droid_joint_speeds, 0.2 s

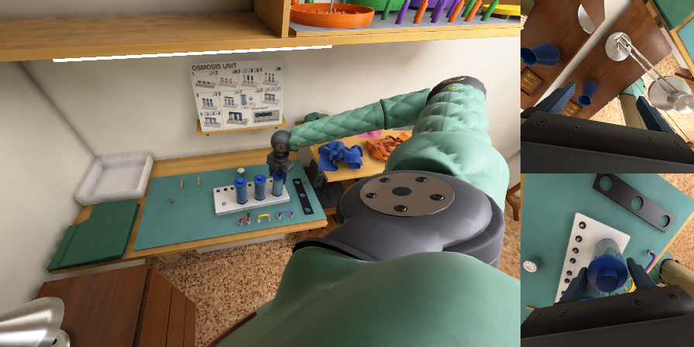R joints 60 87 -90 120 -108 65 121, 511 -535 161, 0 0 -100, -99 -12 0, 68. L joints 26 105 -20 134 104 -85 37, 470 494 514, 0 0 -100, 0 -100 0, 110. Torso joints 916. Base. Head -43 46. Camera 117 -55 835, 50 -47 -73, -68 -73 0

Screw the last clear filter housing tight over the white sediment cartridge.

[-0.07, -0.01, 0.07, -0.02, 0.03, 0.01, -2.07, 0.38, 0.00, 0.00, 0.00, 0.00, 0.00, 0.00, 0.00, 0.00, 0.000, 0.000, 0.000, 0.00, 0.00, 0.00]
